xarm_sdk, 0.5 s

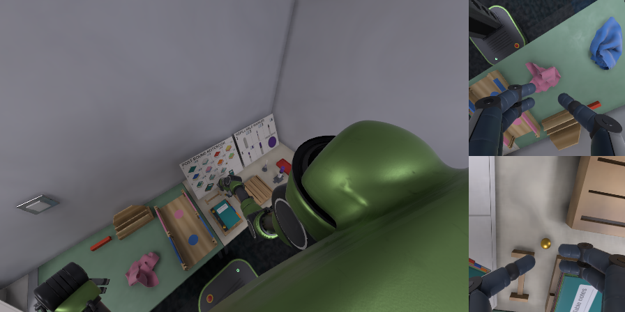R 529 -319 804, 0 0 -100, -97 -25 -1, 29, tips 0 -23 129, 12 23 131, -12 22 131. L 402 341 1085, 0 0 -100, 57 82 0, 32, tips 0 25 145, 12 -24 147, -12 -24 147. Base. Head -39 50. Camera 93 -48 1814, 50 -40 -77, -62 -78 0
right.set_servo_cartesian([528.5, -318.5, 804.1, -179.7, 0.2, -75.5])
right.set_gripper_position(194)
right.move_thumb(0.0, -23.3, 129.4)
right.move_index(11.5, 22.7, 131.1)
right.move_middle(-11.5, 22.4, 131.2)
left.set_servo_cartesian([401.6, 341.2, 1084.8, 179.9, 0.1, 145.1])
left.set_gripper_position(213)
left.move_thumb(0.0, 24.5, 145.1)
left.move_index(11.5, -24.0, 146.9)
left.move_middle(-11.5, -24.2, 146.8)
base.move(0.0, 0.0, 0.0)
head.move(-38.7, 50.0)

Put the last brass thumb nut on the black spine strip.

right.set_servo_cartesian([532.8, -319.3, 764.4, -179.7, 0.1, -75.4])
right.set_gripper_position(144)
right.move_thumb(0.0, -19.6, 128.8)
right.move_index(11.5, 19.7, 130.1)
right.move_middle(-11.5, 19.4, 130.2)
left.set_servo_cartesian([401.9, 341.2, 1084.7, 179.9, 0.1, 145.1])
left.set_gripper_position(214)
left.move_thumb(0.0, 24.6, 145.0)
left.move_index(11.5, -23.8, 146.9)
left.move_middle(-11.5, -24.1, 146.9)
base.move(0.1, 0.1, 0.0)
